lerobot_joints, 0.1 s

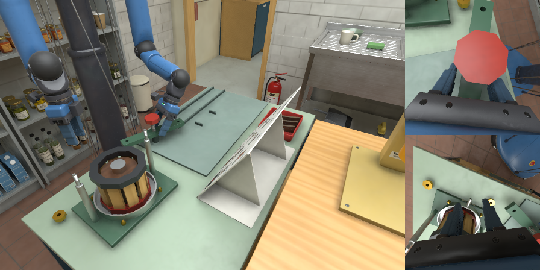R joints -3 5 113 0 -113 -52, 462 -196 978, 8 0 -100, -81 58 -6, 40. L joints 0 -3 94 33 -90 91, 419 95 862, 1 -54 -84, -100 -2 0, 60. Torso joints 781. Base. Camera 1174 -204 1420, -66 45 -60, 57 82 -1
{"right_j1.pos": -2.9, "right_j2.pos": 4.8, "right_j3.pos": 112.8, "right_j4.pos": 0.0, "right_j5.pos": -113.2, "right_j6.pos": -51.9, "right_grip.pos": 42, "left_j1.pos": 0.0, "left_j2.pos": -3.0, "left_j3.pos": 94.1, "left_j4.pos": 32.8, "left_j5.pos": -90.2, "left_j6.pos": 91.3, "left_grip.pos": 64, "t1.pos": 780.8, "forward.pos": 0.0, "left.pos": 0.0, "turn_left.pos": 0.0}

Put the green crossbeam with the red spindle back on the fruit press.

{"right_j1.pos": -2.9, "right_j2.pos": 4.8, "right_j3.pos": 112.8, "right_j4.pos": 0.0, "right_j5.pos": -113.2, "right_j6.pos": -51.9, "right_grip.pos": 42, "left_j1.pos": 0.0, "left_j2.pos": -3.0, "left_j3.pos": 94.1, "left_j4.pos": 32.8, "left_j5.pos": -90.2, "left_j6.pos": 91.3, "left_grip.pos": 21, "t1.pos": 780.8, "forward.pos": 0.0, "left.pos": 0.1, "turn_left.pos": 0.0}
